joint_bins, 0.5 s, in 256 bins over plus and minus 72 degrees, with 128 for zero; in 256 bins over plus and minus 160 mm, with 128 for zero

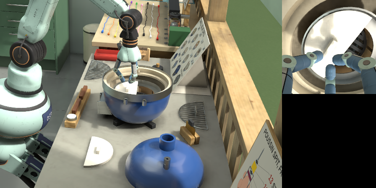R joints 16 5 106 3 59 -18, 401 -110 179, 1 0 -100, 100 1 1, 16, tips 0 -20 145, 10 10 143, -11 9 143. Torso joints 160. Base. Camera 482 -1634 901, -1 89 -46, 100 5 6

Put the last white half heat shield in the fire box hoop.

153 128 120 133 138 102 52 128 127 129 131 129 129 124 129 130 128 128 128 128
